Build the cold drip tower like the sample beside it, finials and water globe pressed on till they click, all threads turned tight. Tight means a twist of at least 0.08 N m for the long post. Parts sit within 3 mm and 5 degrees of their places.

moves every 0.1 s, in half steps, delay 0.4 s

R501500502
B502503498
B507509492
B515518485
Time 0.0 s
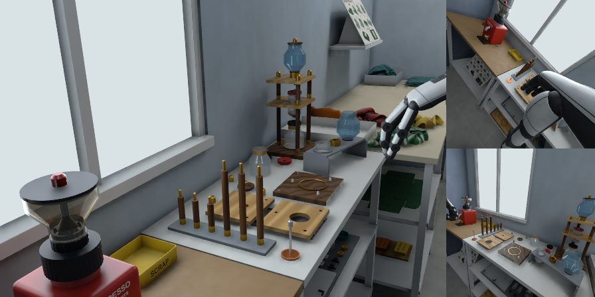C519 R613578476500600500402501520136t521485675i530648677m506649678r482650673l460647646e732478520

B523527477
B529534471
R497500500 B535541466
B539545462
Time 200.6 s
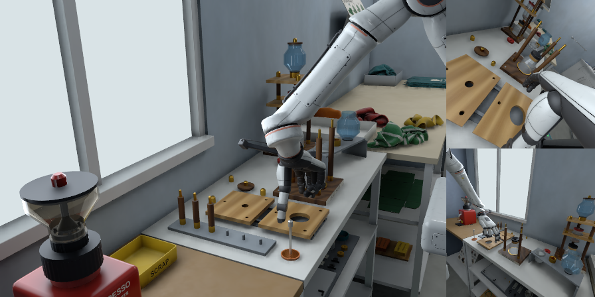C519 R545630522500600500552500586136t521468667i532666662m507661666r482584646l469560621e604492483

R501512502t501505503i500495505m500495505r500499503
R500528500i500495505m500495505r500496505
R502534499t500505503i500496505m500496504
R502532499t500503502i500499500m500499500
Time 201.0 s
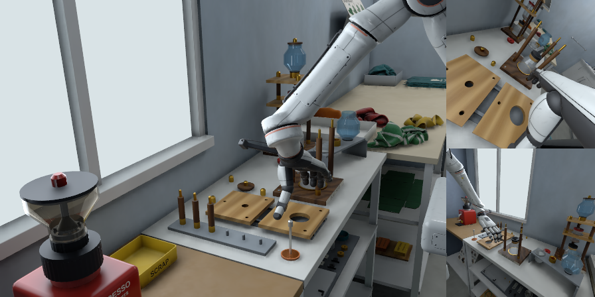C519 R545629522500600500552500586136t520448649i530684647m506685649r482681646l454677619e604492483

R503530500t500501501i500500501m500499501
R501526502i500499501
R501514502
R503502500
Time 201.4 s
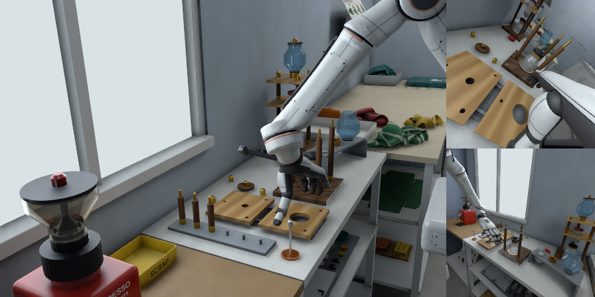C519 R545635522500600500552500586136t521453653i530679653m506680654r482680650l458671626e601494484

hold
hold
Rt500502501i500499502m500499502r500498502l501497504
Rt500504507i500493507m500493507r500493507l502491508
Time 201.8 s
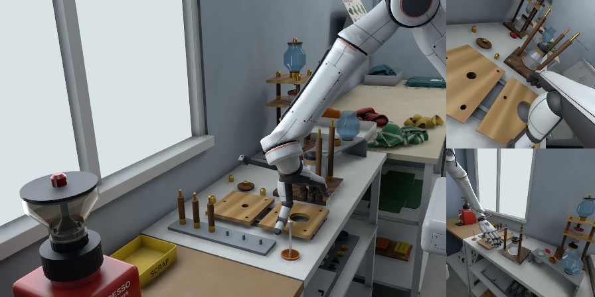C519 R544640522500600500552500586136t521454654i530678654m506679655r482680650l459671626e598497484

Rt500512510i500488511m500488511r500488511l501488511
Rt500513510i500487511m500487511r500488511l500490509
Rt500510506i500487510m500488510r500487510l500492507
Ri500487509m500488509r500487509l500490508
Rt501496499i500490507m500487508r500487508l501489508
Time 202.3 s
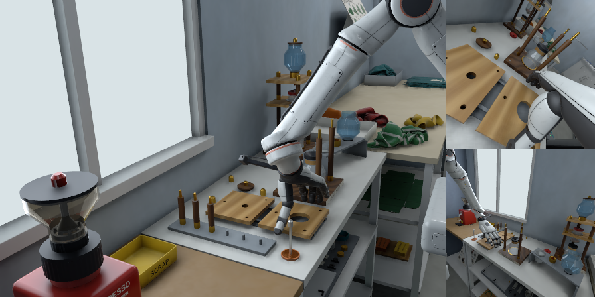C519 R545640522500600500552500586136t521456656i529676657m506677658r482677652l460667630e598497484

Rt500492495i500497501m500499500r500495503l500498501
Rt500503501i500496500m500502497r500499500
Rt500512505i500492501m500500497r500499500
Rt500522509i500486505m500491503r500497501l499501500
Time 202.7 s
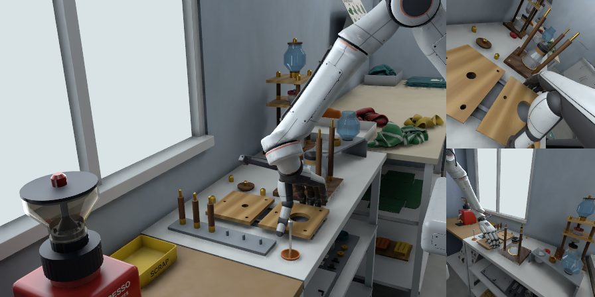C519 R545640522500600500552500586136t521468666i529662670m506661672r482661666l460654641e598496484

Ri500486505m500491503
Rt499517505i500482506m500491503r500495502l500499500
Rt498515503r500494502
Rt497514503
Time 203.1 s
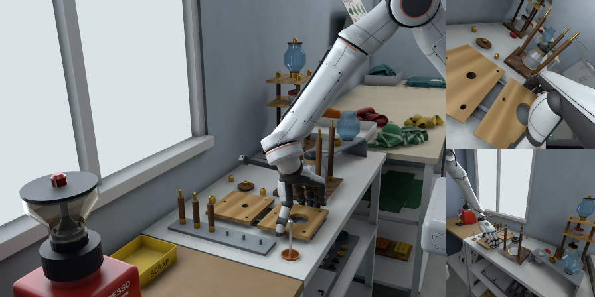C519 R545640522500600500552500586136t522467665i529656672m506658672r482656669l461648645e598497484

Rt496513503i500480507r500493502
hold
hold
R503492500t495513503i500479506r501493502
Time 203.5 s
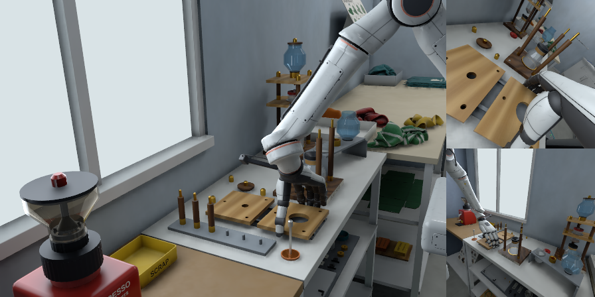C519 R545640521500600499551501586136t524471668i530658672m506657673r482657669l460647645e598496484

R503478500
R501450502t494512503
R501420504
R502400509
R502394509
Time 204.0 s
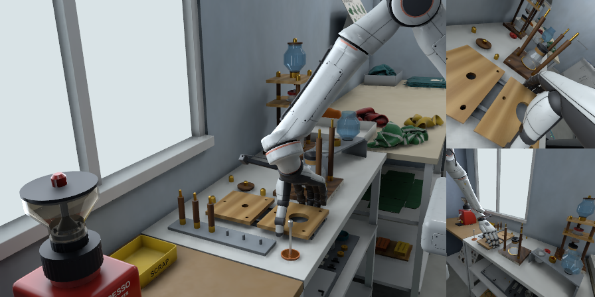C519 R545640522500600500552500586136t523471668i530658672m506657673r482656670l460647645e598496484

R503396507
R503396507502500499500
R503392510
R503398513
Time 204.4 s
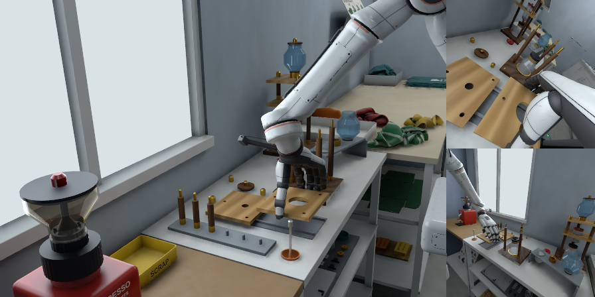C519 R545624522500600500552500586136t522470668i530657672m506656674r483656670l461647645e607490483

R507400525t496512503i500480506m501492502r500492502
R517406537
R524418555
R531434570
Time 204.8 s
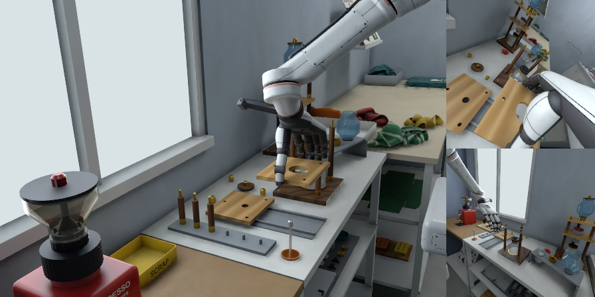C519 R545604524500600500551500586136t522470668i530657672m506656674r483656670l461647645e620483482

R537454584
R542470590t495512503r500493502
R544484593
R544490596
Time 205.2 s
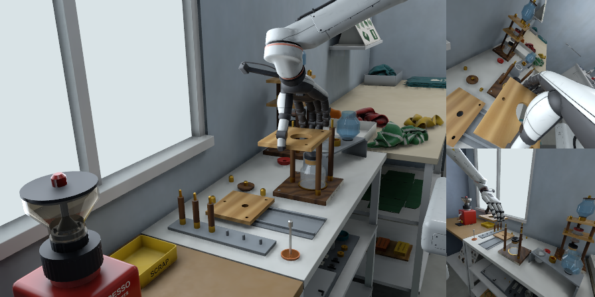C519 R547583530500600500551500586136t522470668i530657672m506656674r483655670l461647645e630480483

R544494596t496511503i499480506
R541498595
R534512593
R529530590
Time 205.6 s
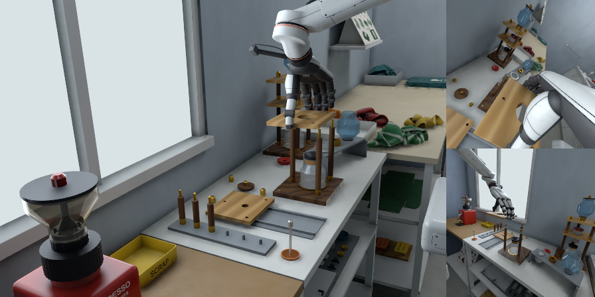C519 R556573552500600499551501586136t521470667i530656673m506656674r483655670l461647645e635479485

R518542560
R507544525t497511503
R501530504
hold
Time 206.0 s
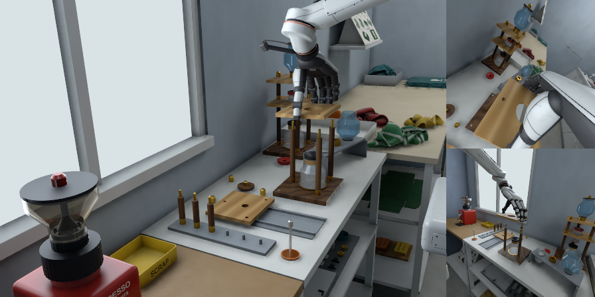C519 R564574573500600499551501586136t521469667i530656673m506656674r483655670l461647645e635479490

R500500497
hold
Rt498511503m500494501r500493502
hold
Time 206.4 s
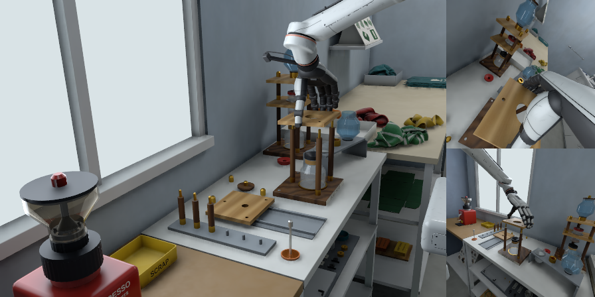C519 R566582581500600499551500586136t521469667i530656673m506655674r483655670l461647645e632481494

hold
R500498497
hold
hold
hold
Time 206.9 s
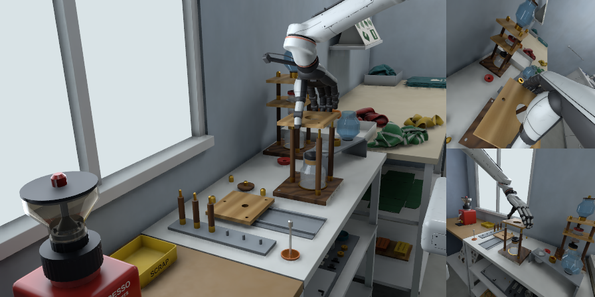C519 R566583581500600500552500586136t521468667i530655673m506655674r483654670l461647645e632481494

R504498499503500503500
R507500499504500505500
R507500499
R504500499501500502500
hold
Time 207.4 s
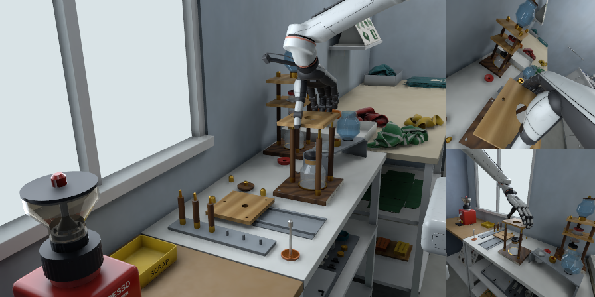C519 R566583581500600500552500586136t521468667i530656673m506655674r483654670l461647645e632481494

hold
Rt498511503i499480506m500495501r501492502
hold
hold
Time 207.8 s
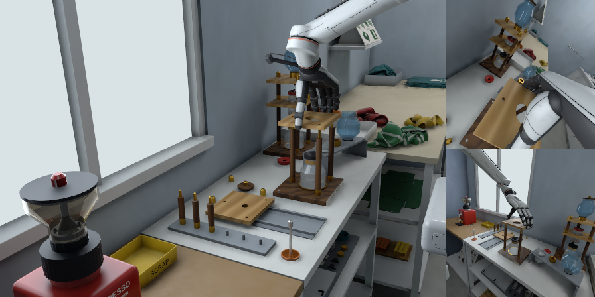C519 R566583581498600502551499586136t521468667i530656673m506655674r483654670l461647645e633480493

R501498502
hold
R502504499
R502508499
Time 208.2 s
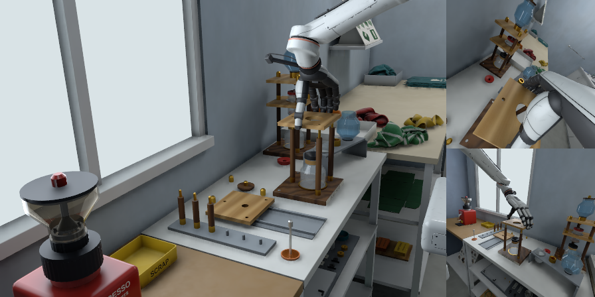C519 R566583581498600502551499586136t522469667i530656673m506655674r483654670l461647645e633480493

R502514499
R502516499
R502516499
R503518500
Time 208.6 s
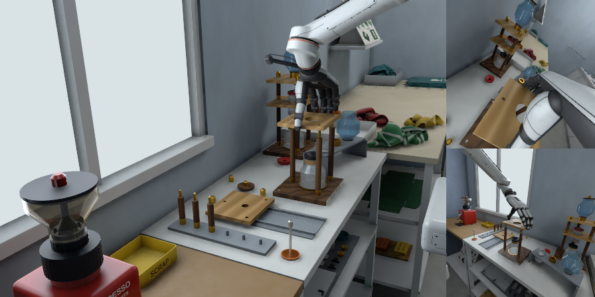C519 R566584581498600502552499586136t522469667i530656673m506655674r483654670l461647645e633480493

R503518500
R502516499
R502508499
hold
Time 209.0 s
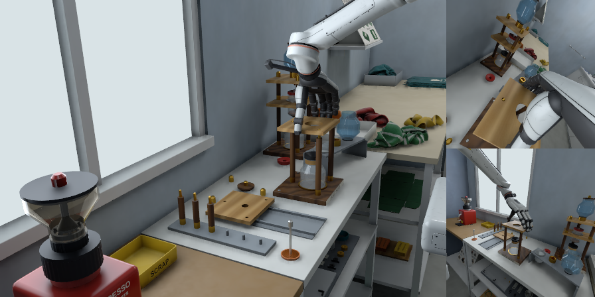C519 R566588581498600502551499586136t522469667i530656673m506655674r483654670l461647645e632481494

hold
R502502499t496510504i499484505m500496501r500494502l500500501
Rt497503501i500495502m500499500r500498501
Rt500500499i500501500m500501500r500501500l500500499
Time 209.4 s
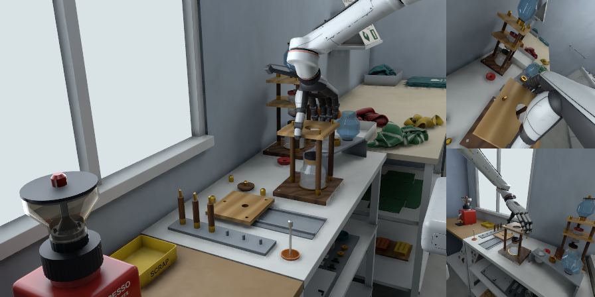C519 R566591581498600502551499586136t522469667i530656673m506655674r483654670l461647645e630481495

R502498499t497499499i500501499m500501499r500501499l500501499
R502484499t500498499i500501499m500502499r500502498l500503498
R503466500t500498498i500501499m500502498r500502498l500504498
R503450500t498496496i500507495m500507494r500507495l500508495
R503448497t499491494i500513489m500513490r500509492l500516487
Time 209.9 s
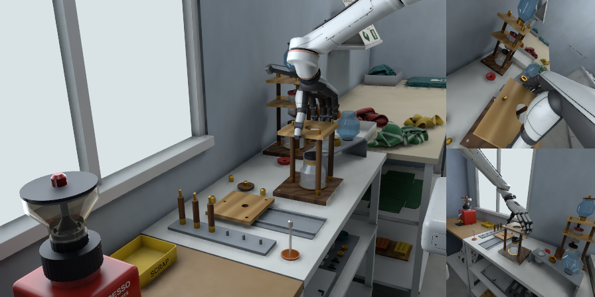C519 R566591581498600502551499586136t522468666i530658672m506656674r482656670l461647645e630481495

R502454499t500492495i500512490m500513491r500509492l499515488
R502466499t501496498m500508494r500511492l499511490
R502484499t501502501
Rl500502498
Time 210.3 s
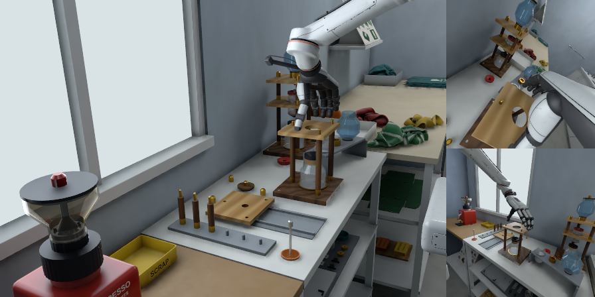C519 R566583581498600502552499586136t520465664i530662669m506661669r482661666l460654641e632480494

hold
R503498500
hold
hold
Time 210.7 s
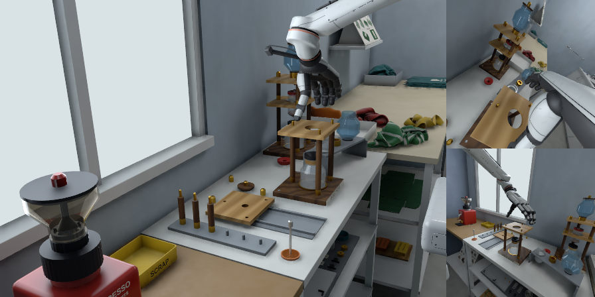C519 R566578581498600502552499586136t521460661i530672661m506672662r482673657l459668629e635480492

Rt500501500i500499501
Rt500505504i501494506m501497503r500487505l500498502
Rt503511508i503486512m502490509r500439506l501474517
Rt500518511i503478514m503482513r502396473l507417515
Rt501519510i503482510m502481513r503406442l511393474
Rt502512506i501490505r505451437l509422439
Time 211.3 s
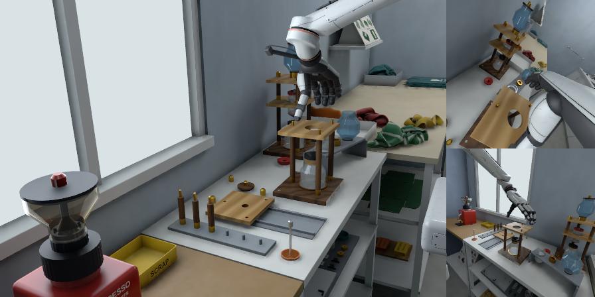C519 R566578581498600502551499586136t522462662i530672661m506672662r482673656l459669629e635480492

Rt499506502l506471444
Rl501497479
Rr500500497l501500497
Rr500500497l501500497
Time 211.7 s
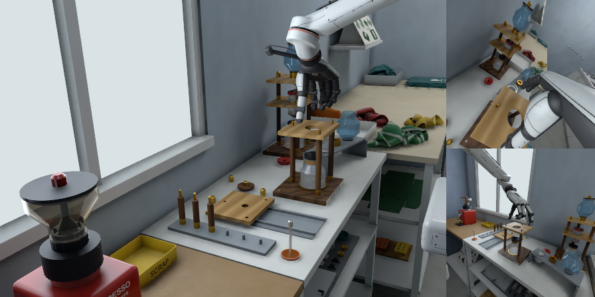C519 R566578581498600502552499586136t522481674i534650676m508653676r485561618l467566627e635480492

Rl500501496
Rl500500497
Rl500500499
hold
hold
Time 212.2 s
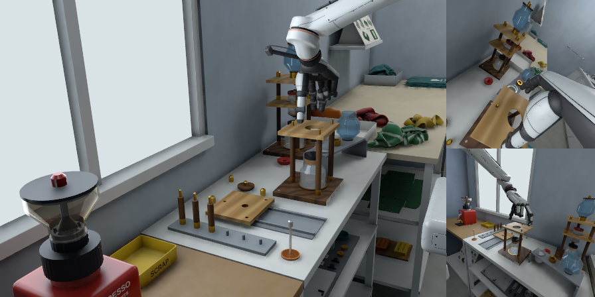C519 R566578581498600502552499586136t521485675i534649677m508650678r485557596l470555588e635480492

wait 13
R515486519500498500500t500508502i500494501m500496500
R528474541500496500500t500514502i500488501m500491500
R542468561500492500500t500516501i500486501m500489500
R548472572500490500500t500511500i500489500m501489500
R550480581500490500500t500509500i500489500m501488500
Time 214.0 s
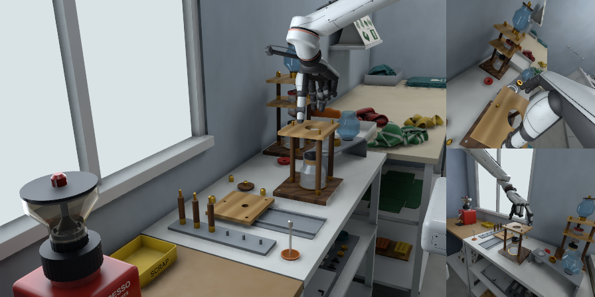C519 R567577582498600502551499586136t521485675i534649677m508649678r486557594l469555585e635480492

R551490585500492500500t500511500i500489500m500488500
R553496588502490499500t500512500i500489500m500488500
R551502585502490499500t500510500i500489500m500488500
R548514585502490499500t500502500i500496500m500489500
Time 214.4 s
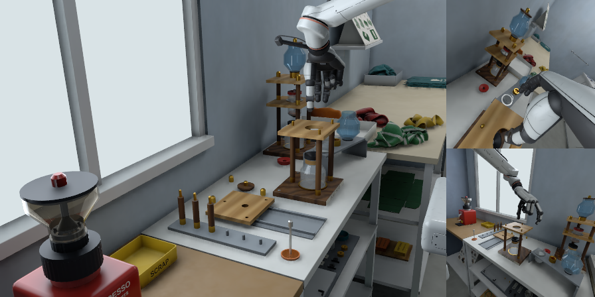C519 R575571596498600501546500589110t521502677i533632678m509636678r486557594l469555585e637479494

R543528579504488499500t500502500i500496500m500495500
R528556557504486499500t500502500m500497500
R513580528502486499500
R497596503502486499500m500497500l501500499
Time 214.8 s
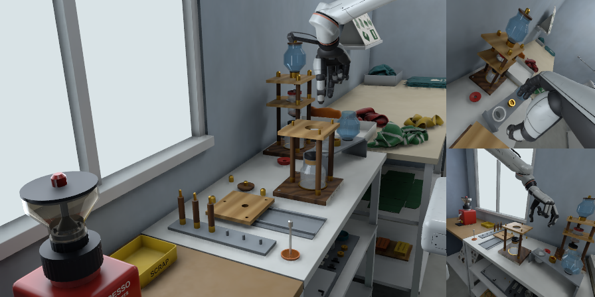C519 R586571616498600499539501592082t521515677i533617678m509620678r486557594l469555585e637481500

R486596486503488500500t500509499i500495499m500494499r500500497l501501497
R481596477503490500500t500502500i500499500m500499500r501500500l501500499
R483590475503490500500t500499500i500501500m500502500r500500501l500500501
R488572482
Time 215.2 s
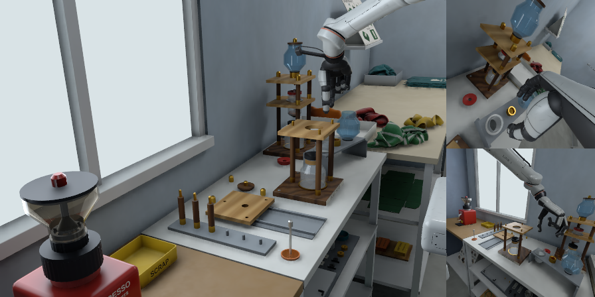C519 R591585627500600499528501596077t521517677i533615678m509616678r486557594l469555585e636484509

R495548491500498500500
R499524496
hold
R500498497501500502500
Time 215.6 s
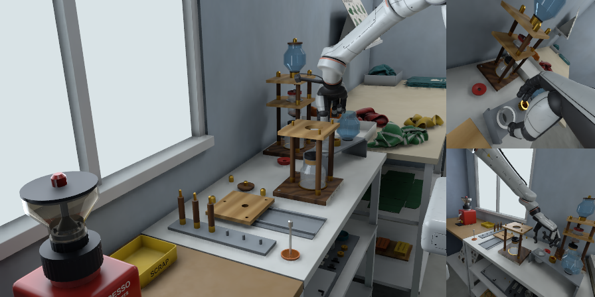C519 R588606623500600500521500598074t521519677i533614678m509614678r486557594l470555585e632486514

hold
R502498499
R502498499t500503500i500497500m500497500
R503508497t500505500i500495500m500495500
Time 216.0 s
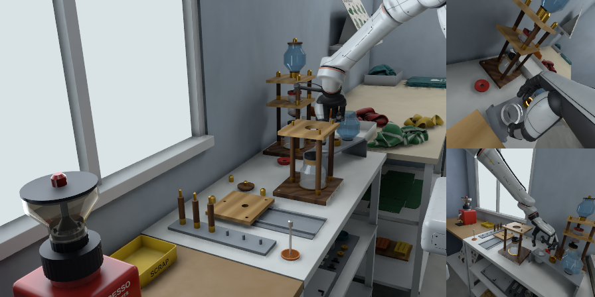C519 R587610622500600500520500598075t521518677i533615678m509615678r486557594l469555585e631488516

R502518496t500505500m500495500
R502522496t500504500i500495500m500495500
R500520497t500504500i500495500m500495500
R502518499t500504500i500495500m500495500
R502514499t500504500i500495500m500495500
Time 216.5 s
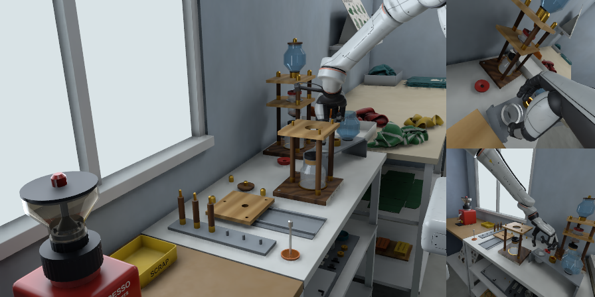C519 R587611622500600500520500598070t521520677i533612678m509613678r486557594l469555585e630488516

R502506499t500504500i500495500m500495500
Rt500504500i500495500m500495500
R502498499t500505500i500495500m500495500
Rt499500500i500495500m500495500
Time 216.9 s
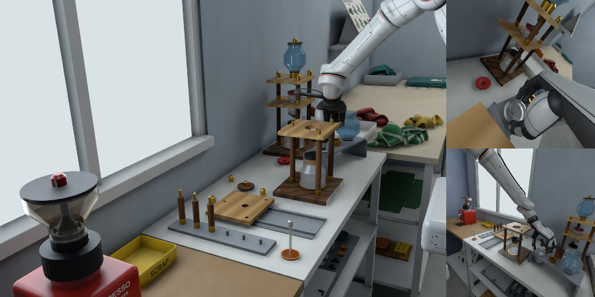C519 R587616622500600500520500598059t522526677i533606678m509606678r486557594l469555585e629490518

Rt500505499i500498499m500498499r500500499l501500499
Rt501512498i500496499m500497498r500500496l501500496
R500494497t501518497i499495499m500495498
R500472497t501516497i499494499r500500496l501501496
